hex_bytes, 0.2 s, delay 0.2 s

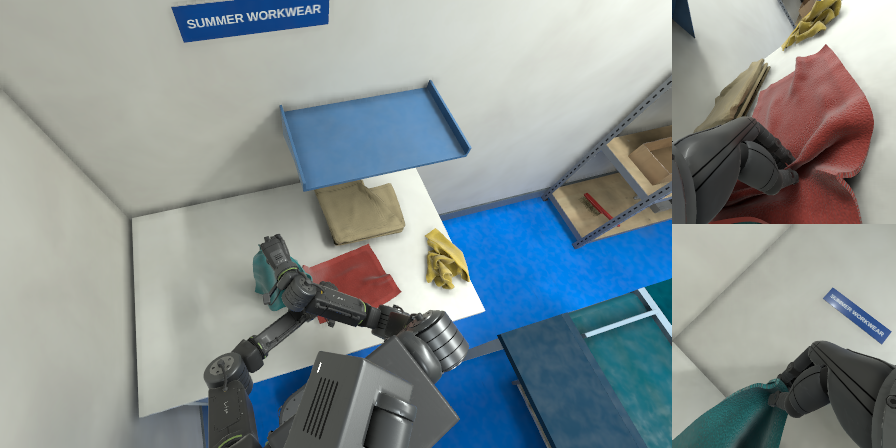R -153 928 410, -34 75 57, -38 -67 64, 1, tips 13 26 105, 18 40 105, 3 39 105, -11 37 102, -23 51 91. L 43 1200 337, 0 100 0, -55 0 -83, 2, tips 11 -26 105, 18 -40 105, 3 -40 105, -11 -39 103, -23 -72 92. Base. Camera 1214, 5 88 47, 100 -6 0

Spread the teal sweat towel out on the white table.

800800800800800800FFF800800800800800800800800800800800800800800800800800800800800800FFF800800800800800800800800800800800800800800800800800800
